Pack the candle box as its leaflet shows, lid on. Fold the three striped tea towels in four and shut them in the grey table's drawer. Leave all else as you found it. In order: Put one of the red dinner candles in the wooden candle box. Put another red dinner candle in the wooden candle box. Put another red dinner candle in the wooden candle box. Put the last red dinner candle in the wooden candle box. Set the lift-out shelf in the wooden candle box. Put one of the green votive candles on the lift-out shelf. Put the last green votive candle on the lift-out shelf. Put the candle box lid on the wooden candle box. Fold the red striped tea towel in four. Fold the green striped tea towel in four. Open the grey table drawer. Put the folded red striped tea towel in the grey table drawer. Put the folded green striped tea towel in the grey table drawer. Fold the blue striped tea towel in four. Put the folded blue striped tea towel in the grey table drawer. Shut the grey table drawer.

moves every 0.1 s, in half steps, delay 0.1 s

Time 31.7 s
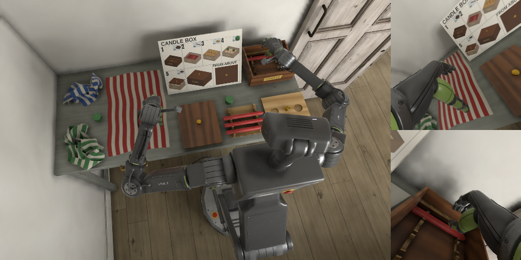C567 R584780480491591540477459588029t515525624i521568625m504570626r487569622l472571609e650755387 L448755372500600500519500402096t515512623i521394624m504394625r487393622l472396602e431753292

R483468441484502498500
R480486430479502496500m500499500
R477494422479502496500
R475498418479502496500
R475500418479502496500t500501500i500501500l501499500
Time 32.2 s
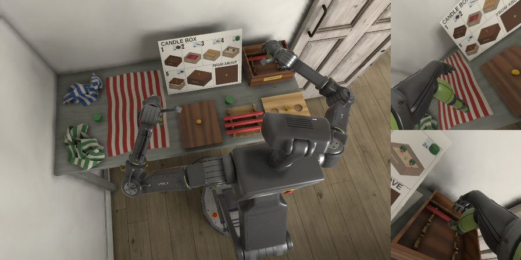C567 R579774462494596526478474594028t515525624i521568625m504568625r487569622l472571609e651752387 L448755372500600500519500402096t515512623i521394624m504394625r487393622l472396602e431753292

R475500418479502496500i500500501e485500508
R475498420477502496500e483502508
R475498420477502496500i500499500
R475498420479502494500
R475500418479502494500
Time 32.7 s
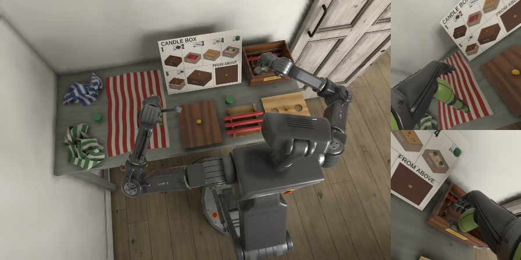C567 R572774439498600507479493598027t515526624i521568626m504568625r487569622l473570609e647751389 L448755372500600500519500402096t515512623i521394624m504394625r487393622l472396602e431753292

R475500418477502496500
R475500418477502496500
R473502421479502496500e474484515
R469514425484502498500e480468516
R466524429486500498500e477470515
